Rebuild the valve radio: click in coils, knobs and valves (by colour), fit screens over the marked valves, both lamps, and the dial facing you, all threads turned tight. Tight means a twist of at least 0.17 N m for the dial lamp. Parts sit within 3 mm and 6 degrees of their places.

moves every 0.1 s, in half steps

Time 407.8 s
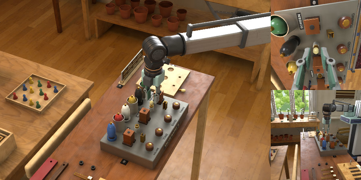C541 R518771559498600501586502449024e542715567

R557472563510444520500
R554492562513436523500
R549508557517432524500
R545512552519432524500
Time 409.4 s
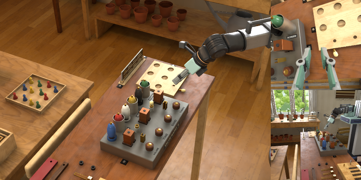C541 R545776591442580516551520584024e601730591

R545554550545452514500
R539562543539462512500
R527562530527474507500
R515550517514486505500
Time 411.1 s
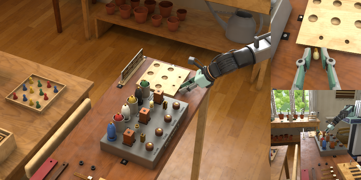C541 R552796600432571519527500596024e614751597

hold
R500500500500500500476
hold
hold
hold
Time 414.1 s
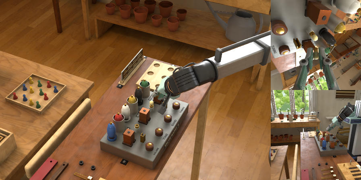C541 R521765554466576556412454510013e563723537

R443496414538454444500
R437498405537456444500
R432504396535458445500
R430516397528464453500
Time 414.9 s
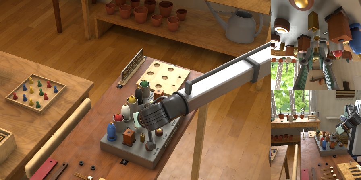C541 R503771527478571567405499470013e537730504

hold
R499506498500500500500
hold
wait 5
R501506504
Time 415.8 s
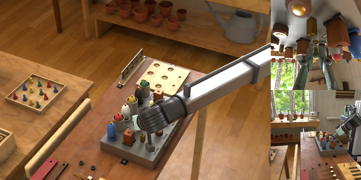C541 R503773526478571567405499470013e536732503

R499514504
R499518504
R499516502
R500512500
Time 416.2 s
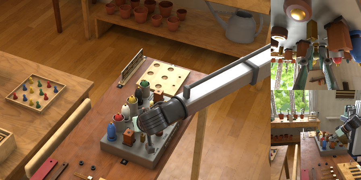C541 R503775527478571567405500470013e536734503

R500510500
R500510500
R500508500
R500506500
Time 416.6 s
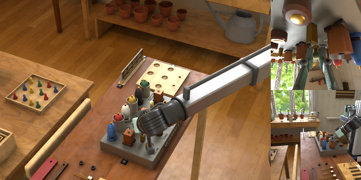C541 R503776527478571567405500470013e536735503

hold
hold
R501504502499500498511
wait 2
R500502500500500500500
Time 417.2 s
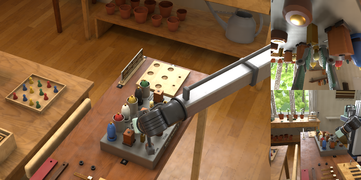C541 R503777527479571567405500470024e536736503

R500500500
hold
R501498502490478494500
R504494507471440485500
R508488512457402470500
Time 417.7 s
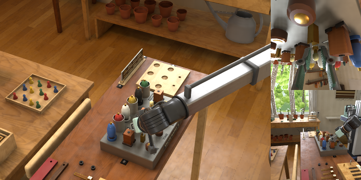C541 R503777527474575561408501460024e538734507

R506488515450380460500
R501490512453372451500
R494494510459370443500
R492494508470370436500
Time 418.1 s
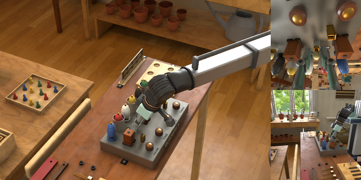C541 R504776529470593519454503411024e543723531

R489496507481370433500
R488498503490390442500
R492498500496428462500
R498498499499466482476
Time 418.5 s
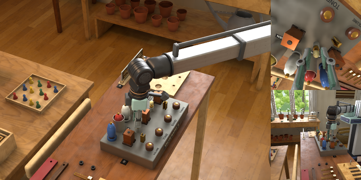C541 R502775530497600500516500401024e526719541

hold
hold
hold
hold
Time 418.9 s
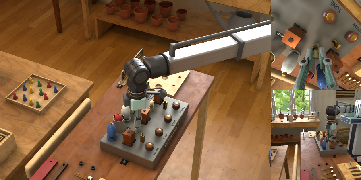C541 R502775530500600500520500402013e525719541

hold
hold
hold
R499502502500550500500
R499502502500600500500
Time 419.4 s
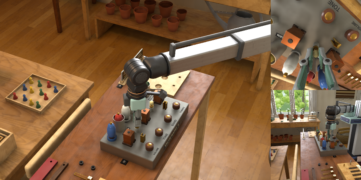C541 R502775530500600500509500400013e525719541

R499502502500640500500
R498502501500654500500
R500502500500658500500
R501502502500660500500
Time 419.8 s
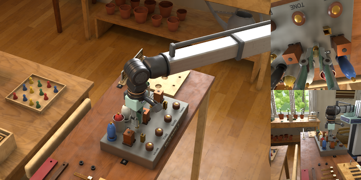C541 R502775530500600500432500427013e525719541

R499502502498660501500
R499502502498660501500
R499502502500660500500
R501502502500662500500
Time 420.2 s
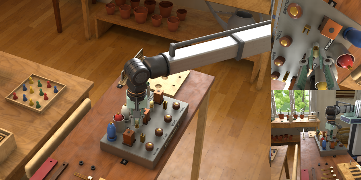C541 R502775530500600500400500507013e525719541

R501502502500662500500
R501502502500660500500
R501500502500660500500
R501500502500660500500
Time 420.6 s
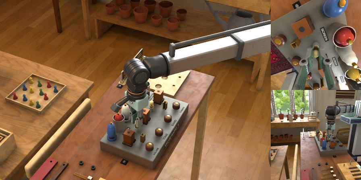C541 R502775530500600500443500582013e525720541

R501500502500660500500
R501500502500660500500
R501500502500660500500
R501500502500660500500
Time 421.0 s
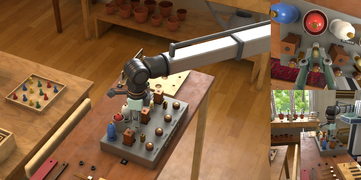C541 R502775530500600500528500596013e525720541

R501500502500660500500
R501500502500660500500
R501500502500660500500
R501500502500662500500
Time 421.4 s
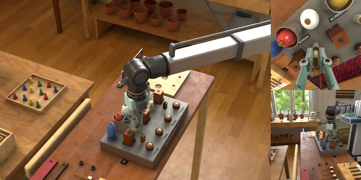C541 R502775530500600500592500538013e525720541

R501500502500662500500
R500500500500660500500
R500500500500660500500
R500500500500652500500
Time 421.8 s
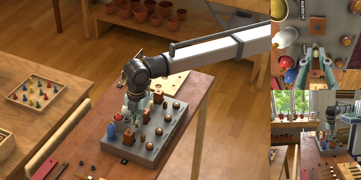C541 R502775530500600500588500452013e525720541

R500500500500612500500
hold
hold
R500500500500506500500
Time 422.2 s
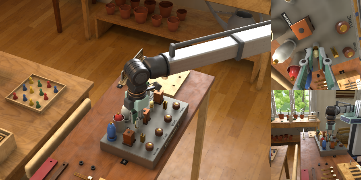C541 R502775530500600500564500423013e525720541

hold
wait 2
R500500500500500500511
hold
hold
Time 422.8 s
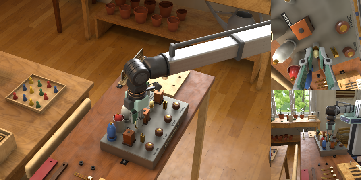C541 R502775530500600500563500423023e525720541

hold
R500500500500474500500
R500500500500426500500
R500500500500382500500
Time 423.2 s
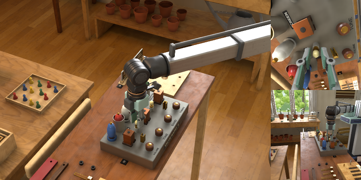C541 R502775530500600500573500431024e525720541

R500500500500356500500
R500500500500346500500
R500500500500344500500
R500500500500342500500
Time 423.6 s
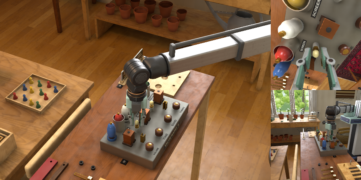C541 R502775530500600500600500506024e525720541

R500500500500342500500
R500500500500342500500
R500500500500342500500
R500500500500342500500
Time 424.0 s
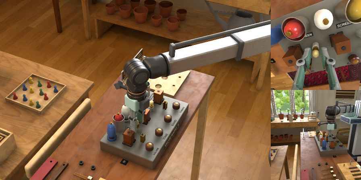C541 R502775530500600500559500581024e525720541

R500500500501342502500
R500500500501342502500
R500500500501342502500
R500500500500342500500
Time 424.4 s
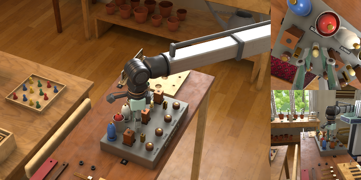C541 R502775530499600500475500597024e525720541

R500500500502342499500
R500500500502342499500
R500500500501342502500
R500500500500342500500
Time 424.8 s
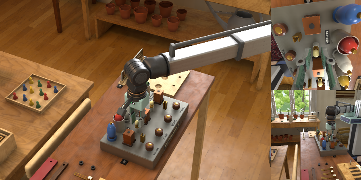C541 R502775530500600500410500543024e525720541

R500500500500344500500
R500500500500356500500
R500500500500380500500
R500500500500416500476
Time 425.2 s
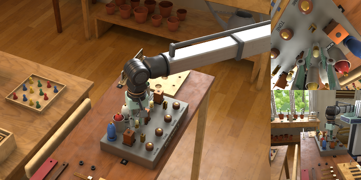C541 R502775530500600499407500464024e525720541

R500500500501454502500
hold
R500500500500494500500
hold
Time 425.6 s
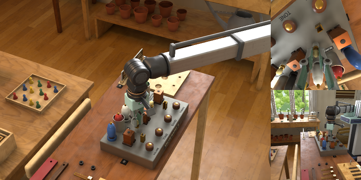C541 R502775530499600500416499445013e525720541

hold
R501500502500526500500
R501500502500570500500
R500500500500612500500
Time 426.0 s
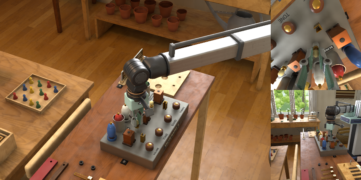C541 R502775530500600500410500456013e525720541

R500500500500638500500
R500500500500646500500
R500500500500650500500
R500500500500650500500
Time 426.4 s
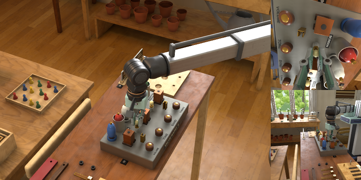C541 R502776530500600500405500532013e525720541

R500500500500650500500
R500500500500650500500
R501500502500650500500
R501500502500650500500
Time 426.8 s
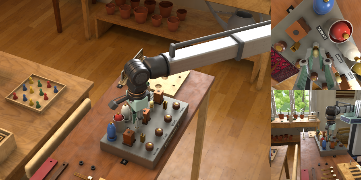C541 R502776530500600500460500592013e525720541

R501500502500650500500
R501500502500650500500
R501500502500650500500
R501500502500650500500
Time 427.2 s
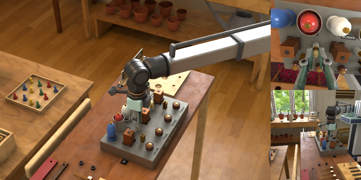C541 R502776530499600500541500591013e525720541

R501500502500650500500
R501500502498652499500
R501500502498652501500
R501500502498650501500
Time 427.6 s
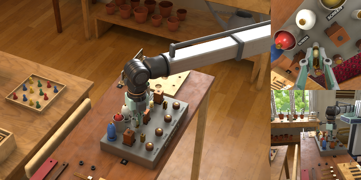C541 R502776530500600500595501531013e525720541

R501500502500650500500
R501500502499650498500
R501500502499650498500
R501500502500626500500
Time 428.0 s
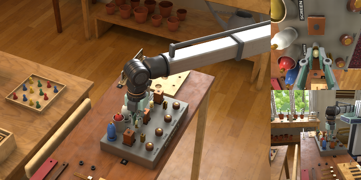C541 R502776530500600500587500450013e525720541

R501500502500582500500
hold
hold
hold
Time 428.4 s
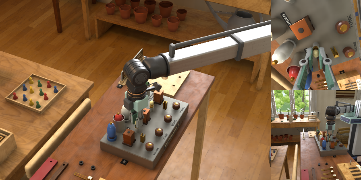C541 R502776530500600500563500423013e525720541

hold
R501500502500498500511
hold
hold
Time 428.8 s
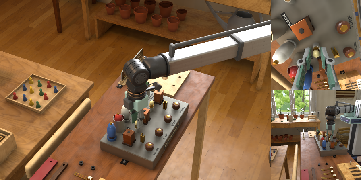C541 R502776530500600500564500423025e525720541

hold
R499500498500492500500
R500500500501452502500
R500500500501404502500
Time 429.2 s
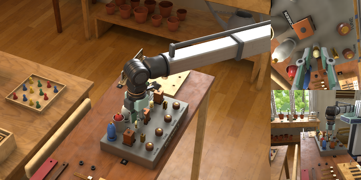C541 R502776530500600500573500431024e525720541

R500500500501366502500
R500500500500348500500
R500500500500344500500
R500500500502342499500
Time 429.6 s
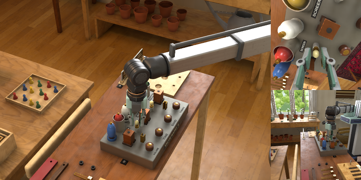C541 R502776530499600499600501506024e525720541

R500500500502342499500
R500500500502342499500
R500500500500342500500
R500500500500342500500
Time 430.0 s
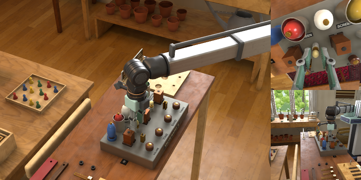C541 R502776530500600500559500581024e525720541

R500500500500342500500
R500500500500342500500
R500500500500342500500
R500500500500342500500
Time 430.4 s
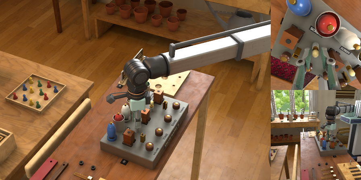C541 R502776530500600500475500597024e525720541

R500500500501342502500
R500500500501342502500
R500500500501344502500
R500500500502344499500
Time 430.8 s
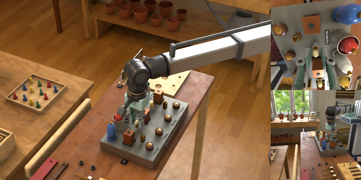C541 R502776530499600499410500543024e525720541

R500500500502342499500
R500500500502346499500
R500500500500368500500
R500500500500396500476
